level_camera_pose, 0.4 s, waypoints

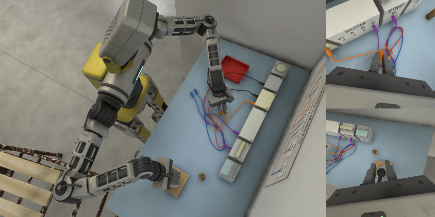R -89 1005 137, 45 89 -5, -12 0 -99, 27. L 131 1168 471, 15 88 -45, -95 0 -31, 11. Base. Camera 1274, -13 91 40, 99 14 0
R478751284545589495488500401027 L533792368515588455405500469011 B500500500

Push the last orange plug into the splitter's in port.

L543798375533588467428500430000
